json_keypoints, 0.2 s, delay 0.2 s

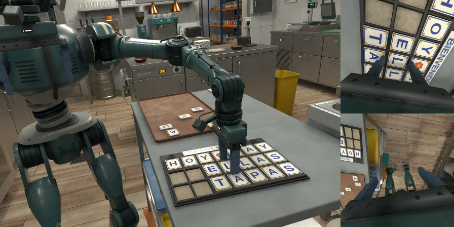R 412 -61 302, 0 0 -100, 0 -100 0, 110. L 601 313 27, 0 1 -100, -92 40 1, 64. Base. Camera 1008 -114 404, -79 50 -36, 56 82 -9
{"right": {"points": [411.8, -61.2, 421.9, 411.8, 3.8, 301.9, 411.9, -126.2, 301.9]}, "left": {"points": [601.6, 312.0, 147.2, 562.8, 329.4, 27.4, 639.6, 296.2, 27.0]}, "base": [0.0, 0.0, 0.000]}

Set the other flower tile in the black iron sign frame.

{"right": {"points": [412.0, -61.2, 421.8, 412.0, 3.8, 301.8, 412.0, -126.2, 301.8]}, "left": {"points": [601.3, 312.9, 152.1, 562.8, 330.0, 32.2, 639.6, 296.6, 32.0]}, "base": [0.3, -0.1, 0.000]}
